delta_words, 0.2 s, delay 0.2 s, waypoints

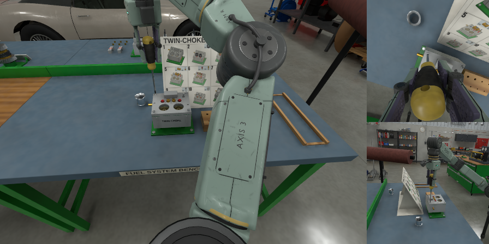R -108 209 516, 0 100 0, 91 0 42, 31. Base. Head 13 45. Camera 1334, 0 70 71, 100 0 0

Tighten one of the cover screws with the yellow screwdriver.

R down 4 cw 36 close 8 B500500500
